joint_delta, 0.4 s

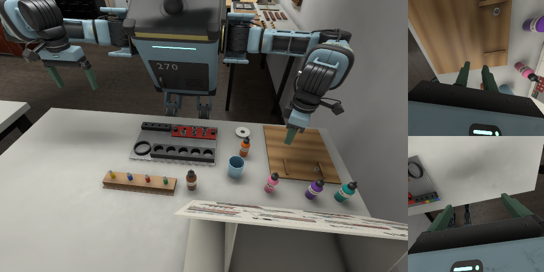R joints 135 66 -81 126 -70 105 -117, 380 -295 189, 0 0 -100, 0 -100 0, 110. L joints 138 75 -104 108 -84 92 -80, 455 427 93, 1 0 -100, 92 -39 0, 28. Torso joints 384. Base. Camera 925 183 543, -70 -5 -71, -10 100 2

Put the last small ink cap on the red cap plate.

R499500500500499500500500 L471466500306489489509500
